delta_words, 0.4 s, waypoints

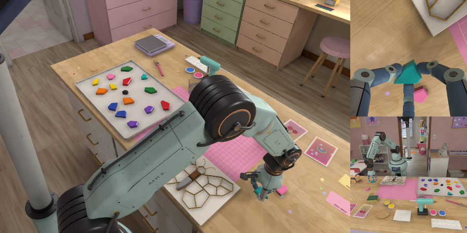R 332 831 446, 1 100 0, 41 -1 91, 28, tips 0 -20 146, 20 12 146, -20 12 146. Base. Camera 891, 2 71 70, 100 -2 0

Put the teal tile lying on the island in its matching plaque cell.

R left 100 down 10 away 20 ccw 38 close 15t500508496i489494495m510494495 B500500500
